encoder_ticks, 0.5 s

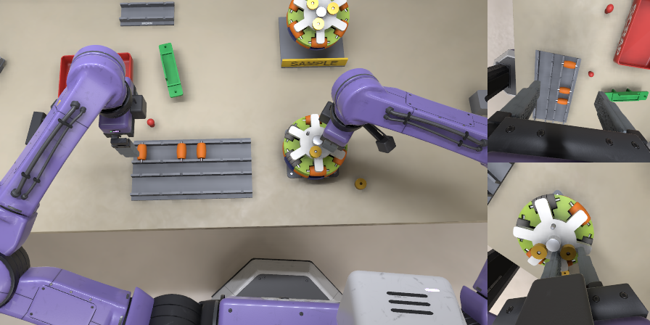R joints 109 28 83 100 -38 -109 45, 462 -48 97, 0 0 -100, 88 -48 1, 32. L joints 145 72 55 107 -23 -129 -7, 438 365 175, 0 0 -100, 100 7 0, 94. Torso joints 579. Base. Camera 142 132 963, 29 1 -96, 5 -100 0
3290,2364,2996,3186,1612,809,2556,32,3698,2865,2676,3262,1782,578,1967,94,579,0,0,2048

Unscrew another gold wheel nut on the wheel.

3225,2364,3065,3170,1601,739,2264,23,3698,2864,2676,3262,1782,578,1967,94,579,0,0,2048
